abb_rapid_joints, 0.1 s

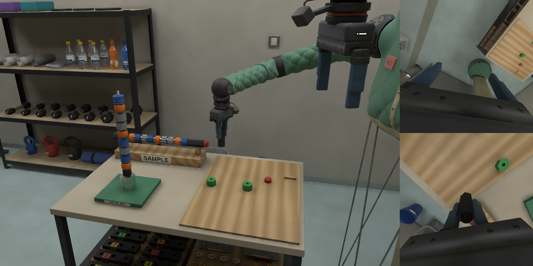R joints 51 59 -63 113 -111 90 -86, 679 -327 953, 0 0 -100, 70 72 0, 29. L joints 141 76 -124 122 108 -98 44, 574 444 1343, 0 0 -100, 0 -100 0, 110. Torso joints 811. Base. Camera 861 1014 1503, -6 -93 -37, -100 7 -2
T_ROB_R: MoveAbsJ [50.5,58.5,-63.1,113.0,-111.3,89.8,-86.1], vmax, fine, tool0;
T_ROB_R: g_MoveTo 28.9;
T_ROB_L: MoveAbsJ [141.5,76.1,-123.6,122.3,108.2,-98.1,44.0], vmax, fine, tool0;
T_ROB_L: g_MoveTo 110.0;
Set_torso [810.7];
Set_base [0.0,0.0,0.0];

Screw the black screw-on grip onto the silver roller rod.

T_ROB_R: MoveAbsJ [54.7,55.4,-62.6,109.6,-109.3,93.4,-90.9], vmax, fine, tool0;
T_ROB_R: g_MoveTo 15.3;
T_ROB_L: MoveAbsJ [141.6,76.2,-123.6,122.4,108.3,-98.1,44.0], vmax, fine, tool0;
